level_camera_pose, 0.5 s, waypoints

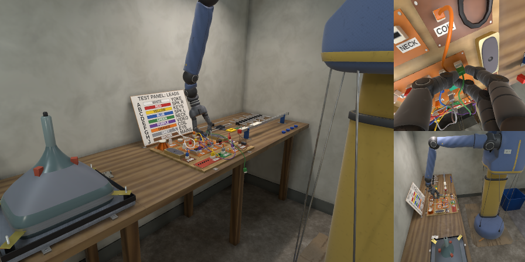R 53 446 1418, 34 93 -16, 89 -26 38, 0, tips 0 -12 175, 15 20 179, -15 -3 173. Base. Camera 1232, 0 29 96, 100 0 0
R513611605534593484589474538000t500500500i500500500m500500500 B500500500

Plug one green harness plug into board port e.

R514613604t500523488i500474490m500492495
